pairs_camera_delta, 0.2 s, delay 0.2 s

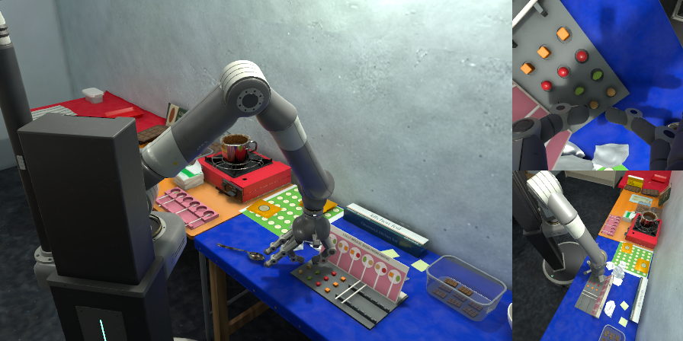R 161 285 1362, -3 89 46, -100 -3 0, 21, tips 0 -24 158, 30 124 157, 0 21 161, -30 125 157. Base. Camera 917, -1 -89 -46

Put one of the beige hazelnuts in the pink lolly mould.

position x=+3 y=+13 z=+9 rotation rx=+0.0 ry=+0.2 rz=+0.0 thumb thumb_x=+0 thumb_y=+0 thumb_z=+0 index index_x=+0 index_y=+0 index_z=+0 middle middle_x=+0 middle_y=-1 middle_z=+0 ring ring_x=+0 ring_y=+1 ring_z=+0 | base forward=+0 left=+0 turn_left=+0.0
